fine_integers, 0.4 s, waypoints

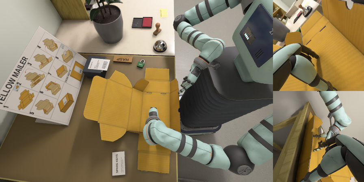R 322 68 88, 43 -1 -90, 48 85 22, 61, tips 13 -11 103, 13 89 104, 5 36 63. L 474 201 13, 0 -1 -100, -2 100 -1, 57, tips 13 11 103, 13 -81 106, 5 -37 62. Base. Camera 520 371 680, 5 -44 -90, -100 4 -7
32201,6782,8810,7424,26057,1593,6057,1261,-1063,10320,1265,8899,10379,507,3610,6273,47424,20085,1318,-363,31382,-224,5668,1288,1056,10321,1303,-8051,10557,522,-3693,6249,0,0,0

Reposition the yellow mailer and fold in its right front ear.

34613,6761,4800,6693,26205,1505,6031,1281,-982,10314,1278,8843,10409,507,3644,6235,47454,20097,296,-382,31411,30,5549,1291,1106,10339,1309,-7829,10579,520,-3692,6238,-10,16,1
